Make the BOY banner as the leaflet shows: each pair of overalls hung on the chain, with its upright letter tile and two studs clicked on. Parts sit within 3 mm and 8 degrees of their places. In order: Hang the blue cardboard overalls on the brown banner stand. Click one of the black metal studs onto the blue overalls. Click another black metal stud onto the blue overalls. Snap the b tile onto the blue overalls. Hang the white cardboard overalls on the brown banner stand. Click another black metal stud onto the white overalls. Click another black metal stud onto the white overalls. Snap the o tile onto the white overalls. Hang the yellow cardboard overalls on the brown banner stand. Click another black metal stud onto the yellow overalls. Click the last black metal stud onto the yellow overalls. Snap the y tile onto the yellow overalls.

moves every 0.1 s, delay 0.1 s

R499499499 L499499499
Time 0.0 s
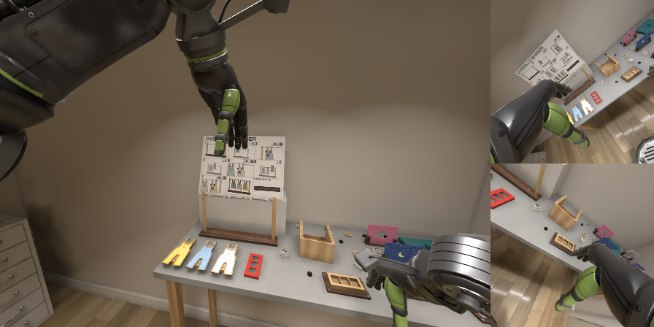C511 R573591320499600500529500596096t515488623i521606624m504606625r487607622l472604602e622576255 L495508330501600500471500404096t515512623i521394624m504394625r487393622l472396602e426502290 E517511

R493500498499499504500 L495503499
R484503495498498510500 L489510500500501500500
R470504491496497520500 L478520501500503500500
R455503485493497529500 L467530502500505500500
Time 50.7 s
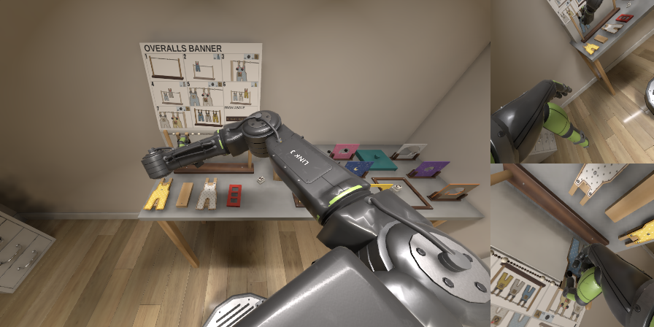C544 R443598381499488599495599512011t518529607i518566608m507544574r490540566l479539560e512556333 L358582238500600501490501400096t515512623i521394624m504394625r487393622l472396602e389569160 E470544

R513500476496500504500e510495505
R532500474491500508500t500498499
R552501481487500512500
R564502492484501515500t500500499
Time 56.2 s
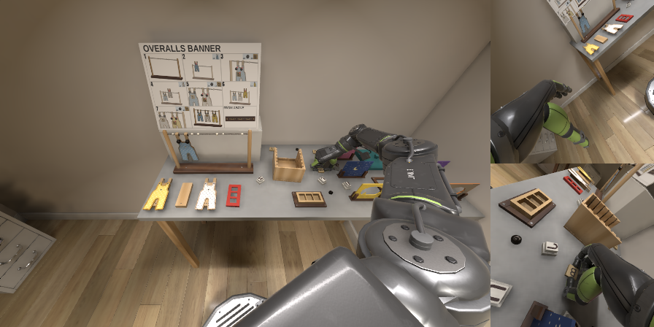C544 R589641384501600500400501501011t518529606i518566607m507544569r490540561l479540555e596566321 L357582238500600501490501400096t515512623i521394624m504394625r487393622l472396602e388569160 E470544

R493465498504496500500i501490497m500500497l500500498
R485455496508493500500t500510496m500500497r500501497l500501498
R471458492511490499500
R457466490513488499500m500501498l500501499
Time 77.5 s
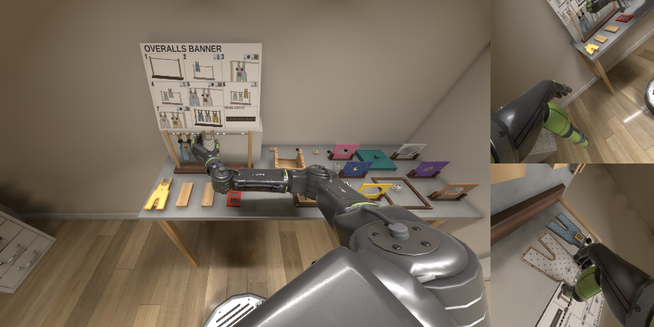C544 R465599385516494599402509517038t516519624i521573625m504571625r488573621l472570609e557596328 L358582239500600501490501400096t515512623i521394624m504394625r487393622l472396602e388569160 E470544

R502497499t501512499i500494500m500498500l500499500
R502497494499500501500l500498500
R501494488498497502500t501508499i500494500
R500492483497493503500t500506499i500496499r499500500
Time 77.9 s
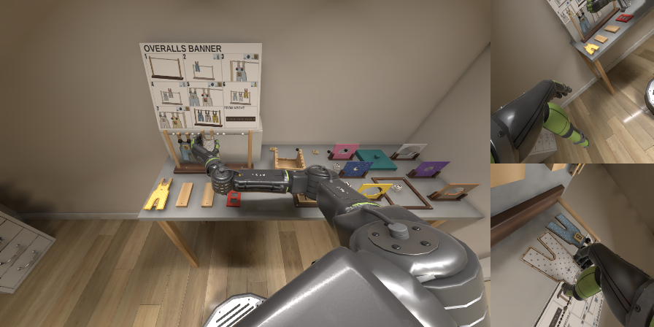C544 R465599383516495599402509516036t516520625i521573626m504569625r488575622l472569609e557597328 L358582238500600501490501400096t515512623i521394624m504394625r487393622l472396602e388569160 E470544

R499491481495490504500t500504499i500498499m500501500
R500493482494489503500t499503499i500499500e516490503
R500495483495492502500t499502499l500500501
R501498483494497501500r500498500
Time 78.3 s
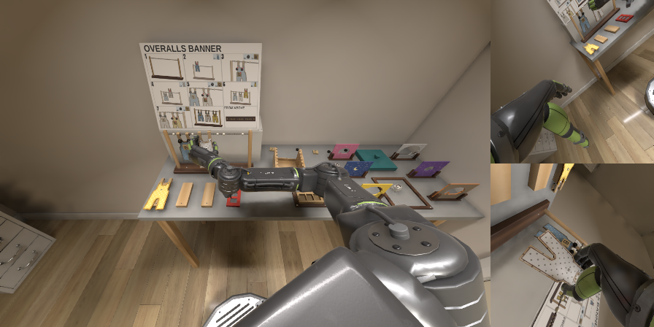C544 R464595375500503600400505500038t515519624i521573626m504570625r487575622l473569609e563593329 L358582238500600501490501400096t515512623i521394624m504394625r487393622l472396602e388569160 E470544

R501502479484500500500t500503500
R500506476473501500500t500504500
R500513479465501500500t500505500i500498500l500499499
R500520484460500499500m500499500
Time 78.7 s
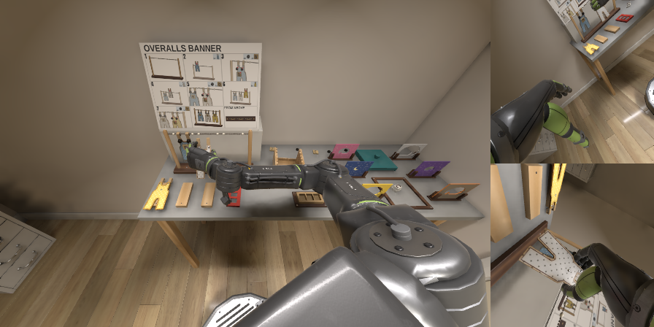C544 R463599366500533595400504499038t515519624i521573626m504570625r487575622l473569610e562592330 L358582238500600501490501400096t515512623i521394624m504394625r487393622l472396602e388569160 E470544

R500524490458500499500i500497499
R500525494457500500500t500504499r500499500l500501500
R499527496457500500500t499503500i500499500m500501501
R499527497458500500500
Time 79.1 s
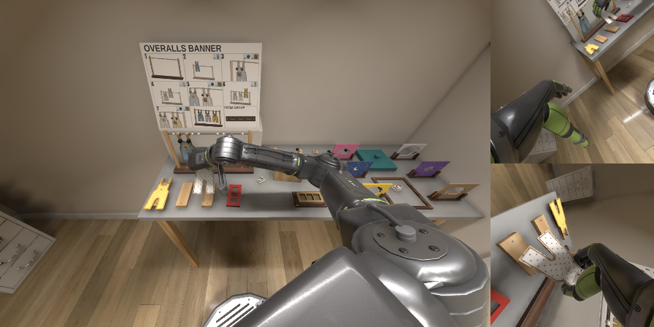C544 R463612361501582557400503496037t515519625i521572625m504569625r487574622l473569609e560588332 L358582238500600501490501400096t515512623i521394624m504394625r487393622l472396602e388569160 E470544

R500527497461501500500
R500526498467501501500t500502500
R500522498479500501500
R501516499490500500500
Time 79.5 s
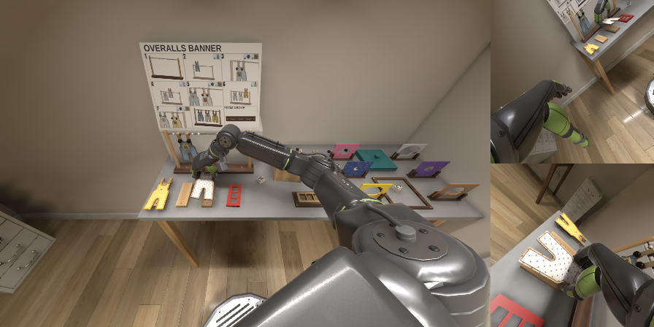C544 R462625358500600506400500496038t515518625i521573626m504571626r487575622l473569609e556590332 L358582238500600501490501400096t515512623i521394624m504394625r487393622l472396602e388569160 E470544

R502508499496500500500
hold
hold
hold
R500502499503501495500
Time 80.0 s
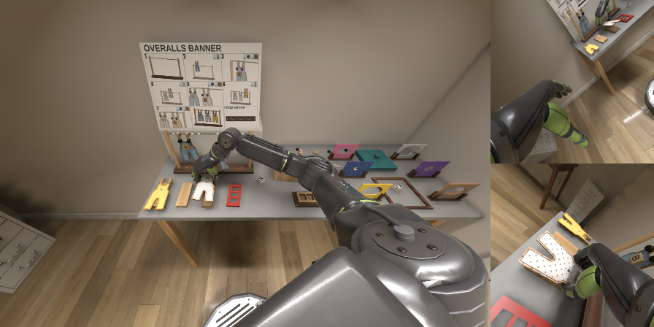C544 R462628357500600500400500495038t515518625i521573626m504571626r487575622l473569609e554591331 L358582238500600501490501400096t515512623i521394624m504394625r487393622l472396602e388569160 E470544

R499506498506501490500
R499507498507500489500
R499508498507500490500
R500509498505501493500
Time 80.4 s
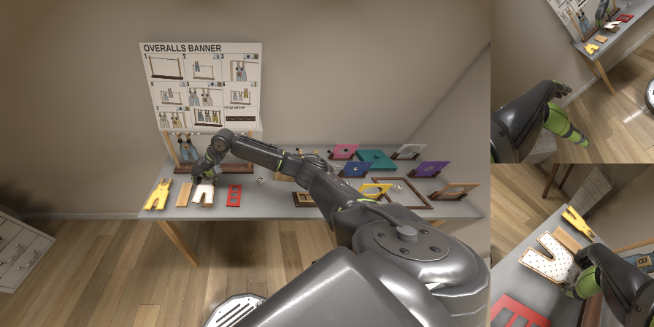C544 R462631357512599507401512496038t515518625i521573626m504571626r487575622l473569609e550590332 L358582238500600501490501400096t515512623i521394624m504394625r487393622l472396602e388569160 E470544

R501508499503501495500
R501506499
R501503499t500501500
Ri500499500r500499500
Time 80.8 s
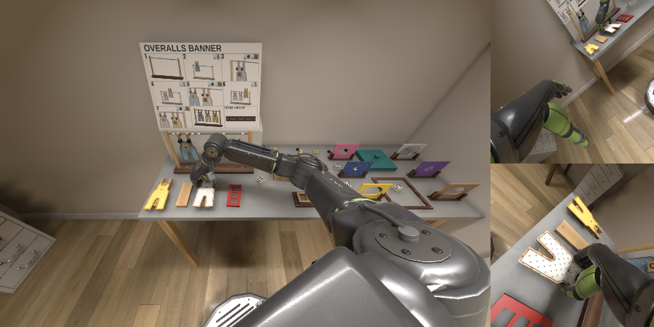C544 R462635357520597512402521498038t515518625i521573626m504571626r487575622l473569609e547590332 L358582238500600501490501400096t515512623i521394624m504394625r487393622l472396602e388569160 E470544

R501500500t500499500i500501500m500501500r500501500l500501500
Rt500497500i500504500m500504500r500504500l500504500
Rt500495500i500506500m500506500r500506500l500505500
Rt500485499i500515500m500516500r500514500l500519500
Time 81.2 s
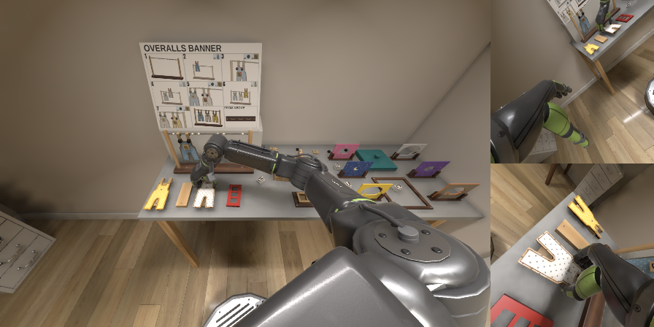C544 R462635357520597512402521498043t515516625i521575626m504573626r487577622l473572609e547590332 L358582238500600501490501400096t515512623i521394624m504394625r487393622l472396602e388569160 E470544

Rt500489500m500514500l501515501
Rt500494499r500507499
Ri500505499r500501499l500503499
hold
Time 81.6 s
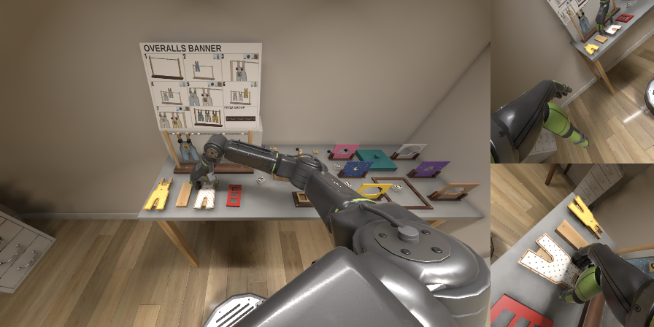C544 R461635357520597512402520498067t515505625i521587626m504587626r487589622l473588610e547590332 L358582238500600501490501400096t515512623i521394624m504394625r487393622l472396602e388569160 E470544

R501499500499499501500
R502497500497499505500i501502500
R503495501494500510500i501500500
R504494502492499513500i500499500
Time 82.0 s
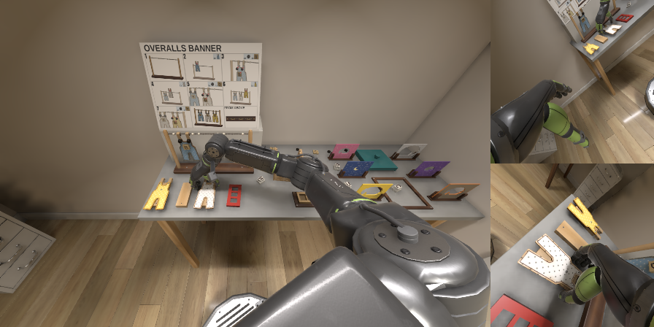C544 R462635357515599509401515497069t515505624i521590625m504588626r487589621l473588610e550591332 L358582238500600501490501400096t515512623i521394624m504394625r487393622l472396602e389569160 E470544

R504495502493499513500
R503497501496500508500
hold
hold
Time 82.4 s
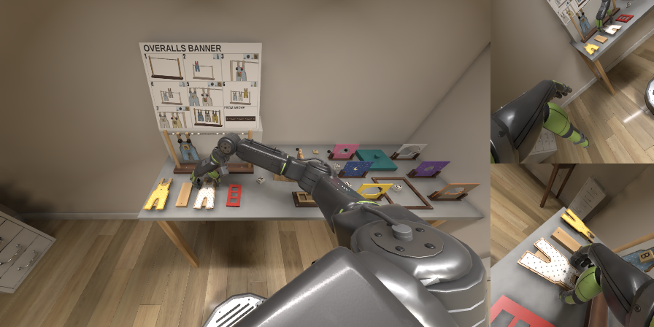C544 R462633357500600501400500495068t515505624i521589625m504588626r487589621l473588610e554593330 L358582238500600501490501400096t515512623i521394624m504394625r487393622l472396602e388569160 E470544

hold
R503501500
R505503500
R504504500
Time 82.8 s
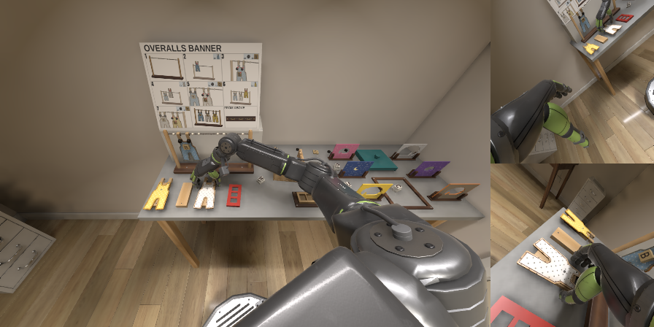C544 R462634358500600500400500495068t515505624i521589625m504588626r487589621l473588610e554593330 L358582238500600501490501400096t515512623i521394624m504394625r487393622l472396602e389569160 E470544

R502502500
R501501500
hold
R501499499t500513500i500487500m500488499r500488500l499491500
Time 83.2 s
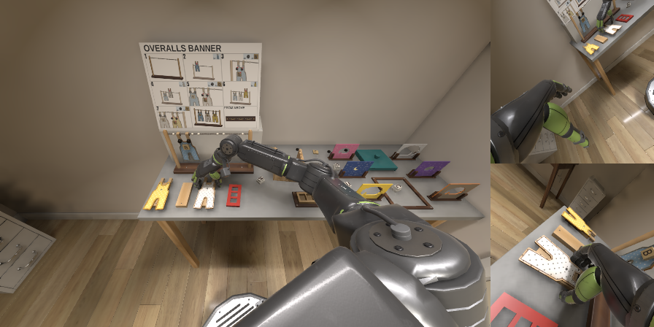C544 R463635358500600500400500496068t515505624i521589625m504588626r487589621l473588610e555594330 L358582238500600501490501400096t515512623i521394624m504394625r487393622l472396602e388569160 E470544

hold
Rt500512500i500487500m500488499r500488500l500492499
Rt500501500i500499500m500501500r500495500l500496499
Rt501505500i500498500m500502500
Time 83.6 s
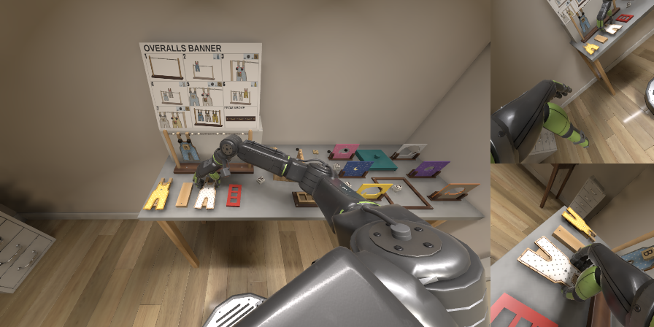C544 R463635358500600500400500496046t515515624i521577625m504576625r487576621l473578609e555594330 L358582238500600501490501400096t515512623i521394624m504394625r487393622l472396602e388569160 E470544

Rt501510499i500497500m500501500l500499500
R501497500i500495500m500498500
R501494500t501511499i500492499m500496500r500498500l500498500
R501490500i500491499m500495500l500497500
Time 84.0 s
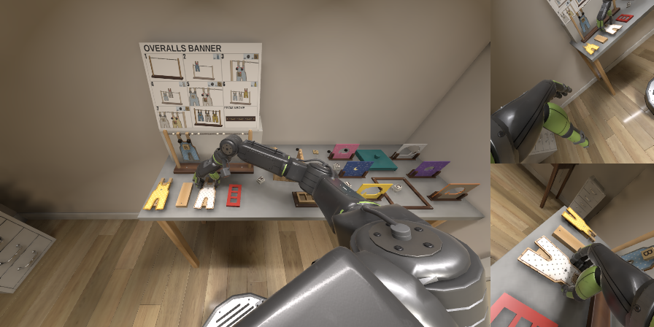C544 R463635358500600500400500496046t515517624i521579626m504578625r487575622l473576609e555594330 L358582238500600501490501400096t515512623i521394624m504394625r487393622l472396602e388569160 E470544

R501488499i500491499l500497500e500492504
R502490499t500511498
R502495500t500512498m500498499r500498500
R501499500499500500500
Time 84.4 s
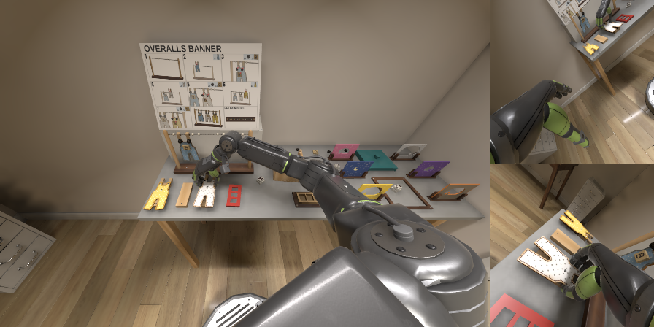C544 R463631358500600501400500496044t515517625i521577626m504576625r487574622l472573609e555592331 L358582238500600501490501400096t515512623i521394624m504394625r487393622l472396602e388569160 E470544

R501499500
hold
R501494500
R501486500
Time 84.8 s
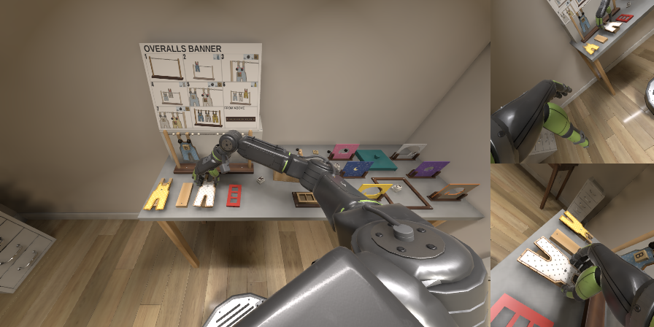C544 R463631358500600500400500495044t515517624i521577626m504576625r487574622l472573609e555591331 L358582238500600501490501400096t515512623i521394624m504394625r487393622l472396602e388569160 E470544

R501476499507500500500
R501468499520500500500
R502464499531500500500
R502465500538499500500
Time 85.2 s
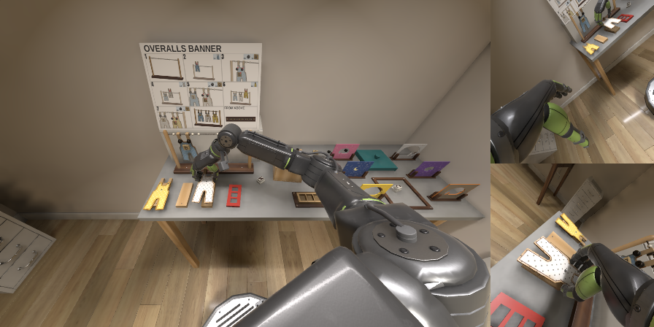C544 R463621358500599514400501496044t515517624i521577626m504576625r487574622l472573609e557588332 L358582238500600501490501400096t515512623i521394624m504394625r487393622l472396602e389569160 E470544

R501466503543499501500
R502468506544500501500
R502473513543500501500
R502478521544499501500
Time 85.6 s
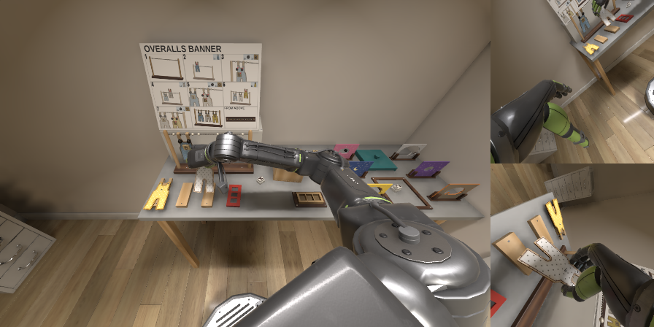C544 R463606362500572570400503497044t515517624i521577626m504576625r487574622l472573609e561586333 L358582238500600501490501400096t515512623i521394624m504394625r487393622l472396602e388569160 E470544

R503484526542500500500
R503490529538500500500
R501495528528499500500
R501499523515499500500
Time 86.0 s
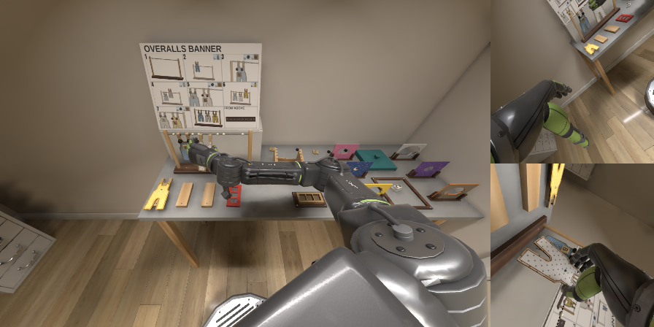C544 R463596375500513599400504499044t515517624i521577626m504576625r487574622l472573609e563592329 L358582238500600501490501400096t515512623i521394624m504394625r487393622l472396602e388569160 E470544

R501499515506500500500e500498501
R502499507
hold
hold
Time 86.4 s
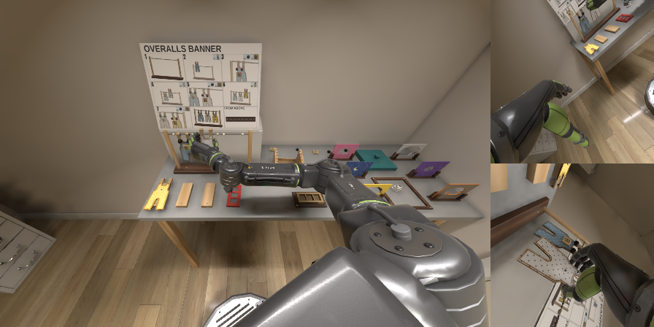C544 R463596381500504600400505500044t515517624i521577626m504576625r487574622l472573609e564591329 L358582238500600501490501400096t515512623i521394624m504394625r487393622l472396602e388569160 E470544

hold
R504500503501499498500
R505501507502498497500
R505502508502498498500
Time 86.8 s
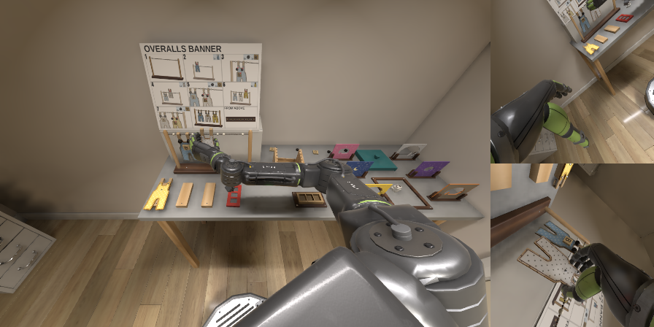C544 R464596383498502600400507498044t515517624i521577626m504576625r487574622l472573609e565591330 L358582238500600501490501400096t515512623i521394624m504394625r487393622l472396602e388569160 E470544

R503504506
R501506503502500500500
R500508501503500500500
R501509502503500500500
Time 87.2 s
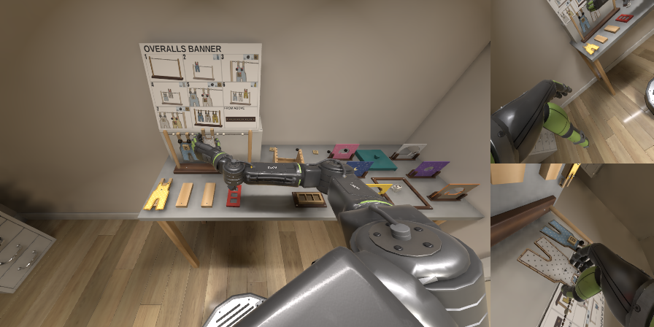C544 R464598384497500600400508497044t515517624i521577626m504576625r487574622l472573609e565591329 L358582238500600501490501400096t515512623i521394624m504394625r487393622l472396602e388569160 E470544

R502509501503500500500
R502507500
R502504500502500500500
R501502500
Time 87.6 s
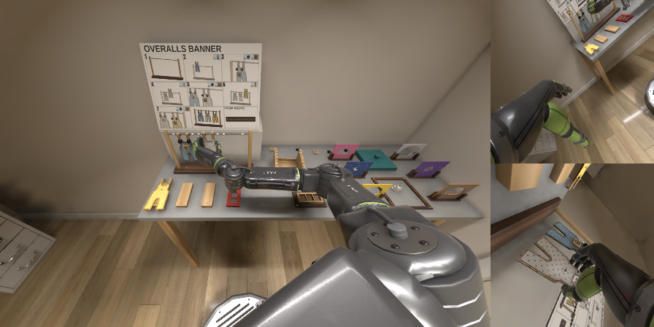C544 R465602385497496600400508498044t515517624i521577626m504576625r487574622l472573609e565594327 L358582238500600501490501400096t515512623i521394624m504394625r487393622l472396602e388569160 E470544

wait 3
Rt500506499i499496499m500499500
Rt499500500i500499500m500499500r500499500
Rt500498500i500502500m500502500r500502500l500502500
Rt500496500i500504500m500505500r500505500l500505500
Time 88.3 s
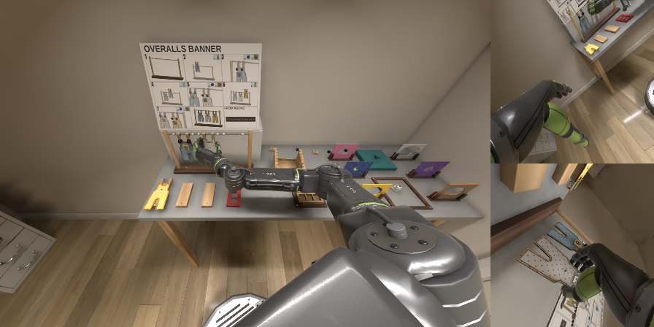C544 R464602385497495600400508498047t515515624i521578625m504576625r487574622l472573609e565595327 L358582238500600501490501400096t515512623i521394624m504394625r487393622l472396602e388569160 E470544

Rt500493500i500508500m500508500r500511500l500514500
Ri500506500
Rt500497500i500503500
Rl500501500
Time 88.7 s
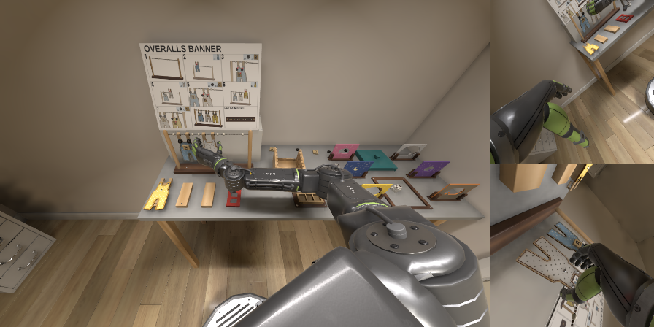C544 R464602385497495600400508498061t515509625i521585625m504584625r487585622l472587609e565595327 L358582238500600501490501400096t515512623i521394624m504394625r487393622l472396602e388569160 E470544

R501499496i500499500
R502499491
R502499484
R502499478
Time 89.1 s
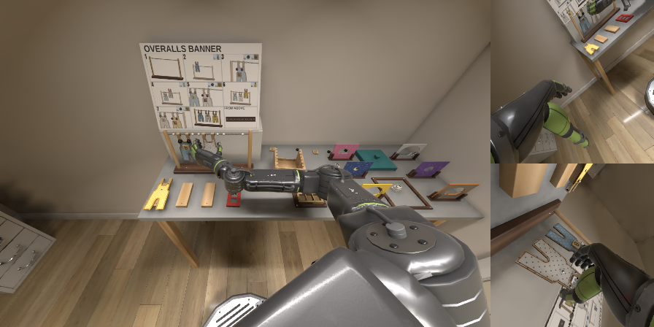C544 R465602381497495600400508498060t515509624i521584625m504584625r487585622l472587609e566596326 L358582238500600501490501400096t515512623i521394624m504394625r487393622l472396602e388569160 E470544

R501499480
hold
hold
R502499500
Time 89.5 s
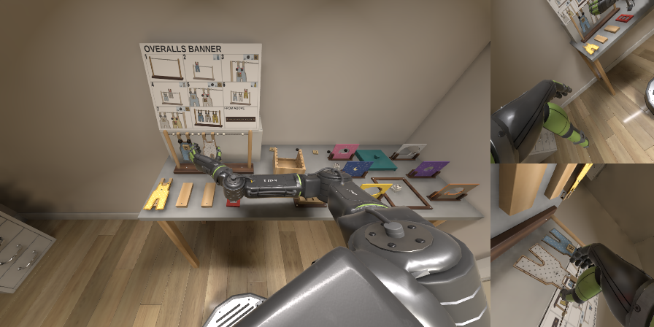C544 R464602376497495600400509498060t515509624i521584625m504584625r487585622l472587609e566597326 L358582238500600501490501400096t515512623i521394624m504394625r487393622l472396602e388569160 E470544

R502499500500500501500
hold
R501499499
hold
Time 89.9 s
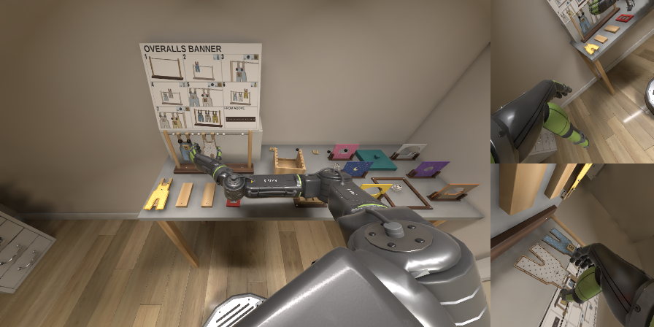C544 R465602376497495600400508498060t515509624i521584625m504584625r487585622l472587609e566597326 L358582238500600501490501400096t515512623i521394624m504394625r487393622l472396602e388569160 E470544

hold
R501499499
hold
hold
R501499500
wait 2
Rt500498500i499503500m500495499r500499500
Rt500492501i497510501m501479490r501484495l501495501
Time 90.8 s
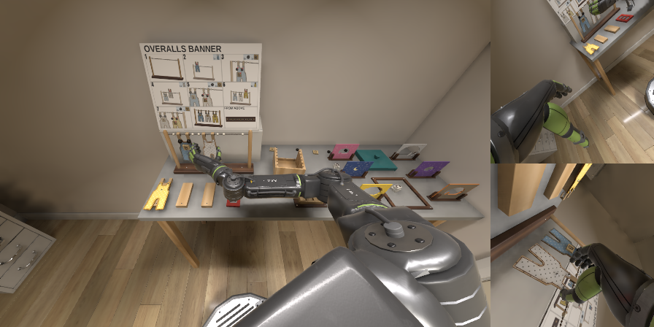C544 R464602376497495600400508498060t515509624i521584625m504584625r487585622l472587609e566597326 L358582238500600501490501400096t515512623i521394624m504394625r487393622l472396602e388569160 E470544

Rt501484500i496514500m501466472r502462477l504471495
Rt500483499i495516498m502469458r502461459l507452473
Rt501488498i498511498m500484466r501476458l505463453
Rt500494498i497506498m501494481r501492473l502485461
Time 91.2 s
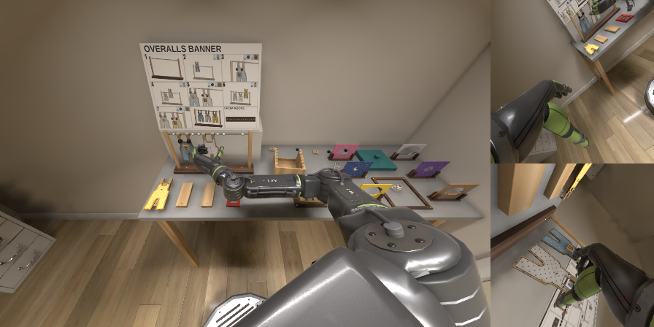C544 R464602376497495600400508498068t515491624i517602625m505546588r489543588l478544592e566597326 L358582238500600501490501400096t515512623i521394624m504394625r487393622l472396602e388569160 E470544

Rm501499492l499501480
Rm500499496l500502495
Rr500500498l500501497
R501499497500501500500t500514502i500492501r500501496
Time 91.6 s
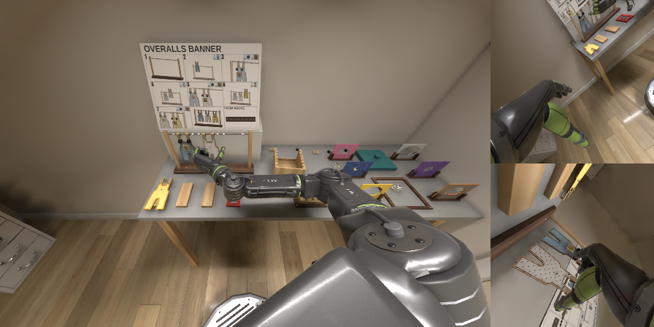C544 R464602376497495600400508498071t515488623i515604624m506544575r490539570l478539562e566597326 L358582238500600501490501400096t515512623i521394624m504394625r487393622l472396602e388569160 E470544

R502499488499502499500t500517500i500488501
R507500479497502498500t500516496i500489500e501500500
R522501474493502496500t500511490i500494498e515494500
R539502473488501493500t501511484i500492488e532485498
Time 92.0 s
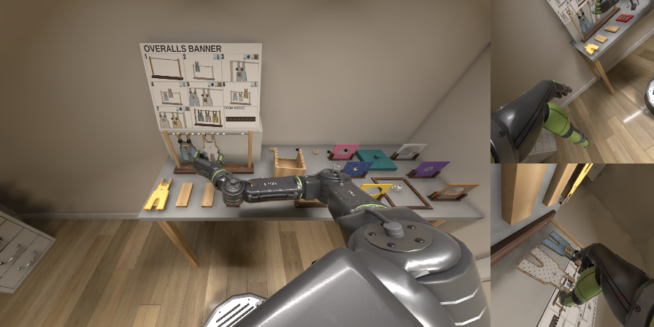C544 R467603370500499600401510500046t515506621i515590626m506544575r490540567l478539560e566597325 L358582238500600501490501400096t515512623i521394624m504394625r487393622l472396602e389569160 E470544

R554505480483499490500t501511487i501489482e547472496
R563506489480498488500t501513492i501491485e557458492
R565507495479497487500t500510497i501491493e559448486
R564506497478497487500t500504500i501490499e555442480
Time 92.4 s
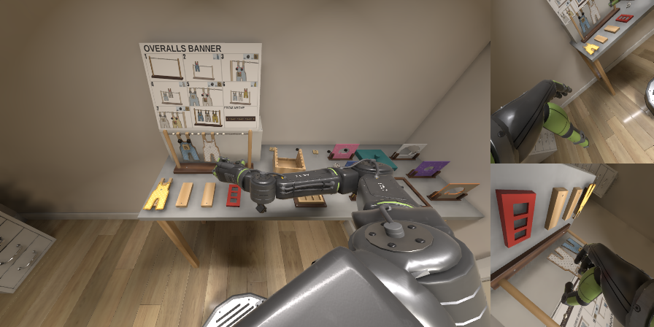C544 R490606362499525597403525493024t517521607i516577608m506544575r490540567l478539560e585586323 L358582238500600501490501400096t515512623i521394624m504394625r487393622l472396602e388569160 E470544

R559506497477496487500i501495500
R556505498478495488500t500499500i500495500
R551504499479495490500i500497500
R549504499480494491500t500503500
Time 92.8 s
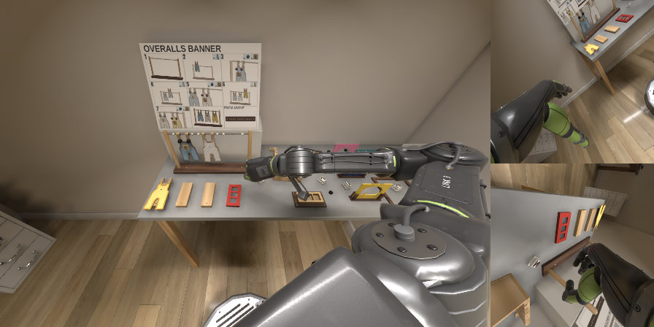C544 R515610360500554584411538476018t516523607i517569608m506544575r490540567l478539560e606562312 L357582238500600501490501400096t515512623i521394624m504394625r487393622l472396602e388569160 E470544

R548504500481493492500t500501500
R550504500480493492500t501503499i501496498m500500498r500500498l501500498
R552504500479492492500t500500499i500498499m500500499r500500499l501500499
R556505500477490492500t501500500i500501500
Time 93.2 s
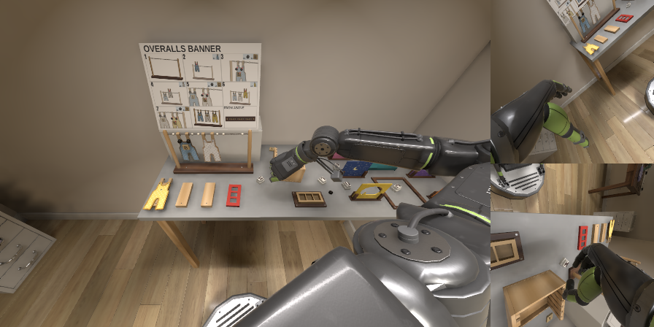C544 R536614358501577564420538454014t517526606i518566607m506543573r490540566l479539559e614552301 L357582238500600501490501400096t515512623i521394624m504394625r487393622l472396602e388569160 E470544

R562506500476488492500t500501501m500500501r500500501
R564506499476487494500i500501501
R565506498476488495500t500501500l500500501
R564511498478488496500
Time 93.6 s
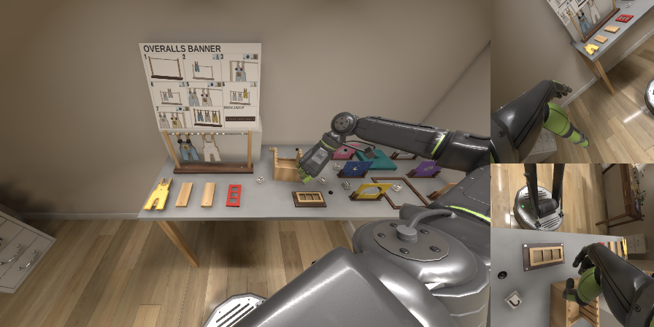C544 R566617355499596529436522426014t517527607i517567608m506543574r490540566l479539559e615551299 L357582238500600501490501400096t515512623i521394624m504394625r487393622l472396602e388569160 E470544

R563518498479488497500
R551529499482490497500
R535539500487493498500
R519537500492495498500
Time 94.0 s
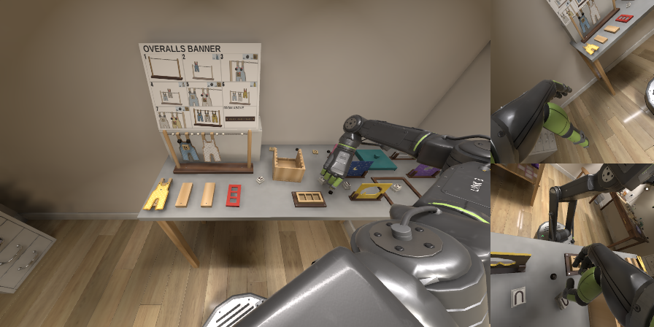C544 R588630353499600503448502414014t517527606i517567608m506543574r490540566l479539560e610558307 L357582238500600501490501400096t515512623i521394624m504394625r487393622l472396602e388569160 E470544

R507527500
R501516499
hold
R500500500
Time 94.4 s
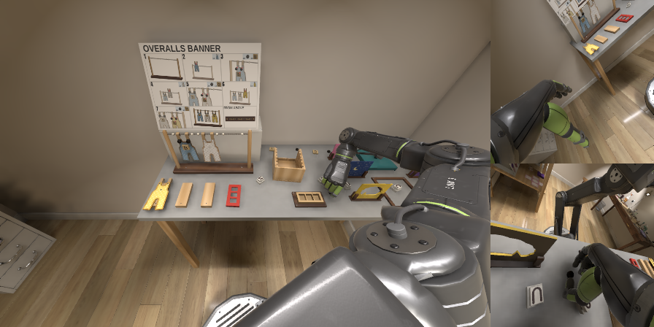C544 R590638353500600500450500413014t517527606i517567608m506543574r490540566l479539560e608562309 L357582238500600501490501400096t515512623i521394624m504394625r487393622l472396602e388569160 E470544

hold
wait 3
R500499501
hold
hold
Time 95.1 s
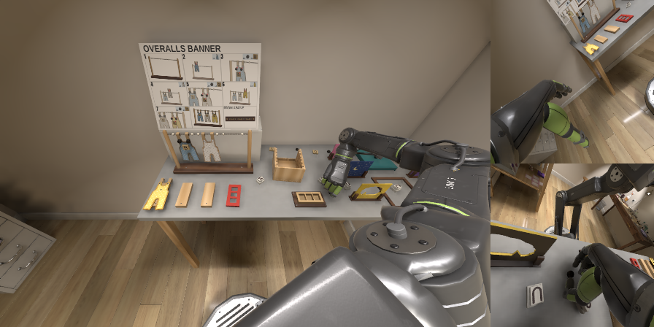C544 R590638353500600500450500413014t517527606i517567608m506543574r490540566l479539560e608562309 L357582238500600501490501400096t515512623i521394624m504394625r487393622l472396602e388569160 E470544

R499503499
R497506499
R497507499500499501500
R498507499
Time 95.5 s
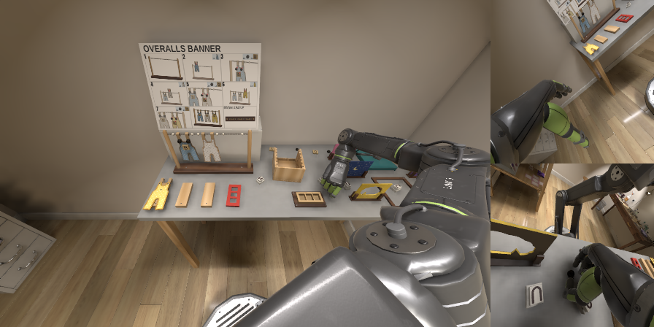C544 R589640353500600500450500413014t517527606i517567608m506543574r490540566l479539560e607563310 L357582238500600501490501400096t515512623i521394624m504394625r487393622l472396602e388569160 E470544

R498506499500499500500
R499504499
hold
R500501500
